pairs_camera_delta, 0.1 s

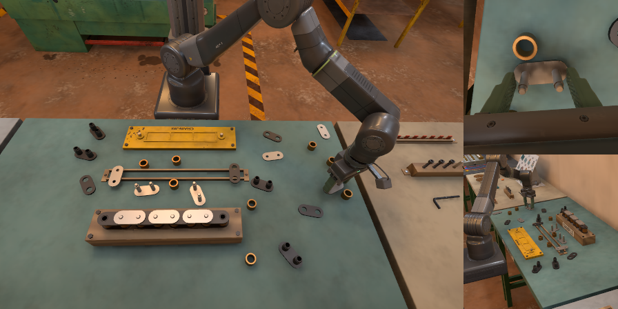R 321 89 701, -5 60 80, -89 33 -30, 64. Base. Camera 626, 5 -60 -80

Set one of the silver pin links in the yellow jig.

position x=+1 y=+0 z=+0 grip=-40 | base forward=+0 left=+0 turn_left=+0.0
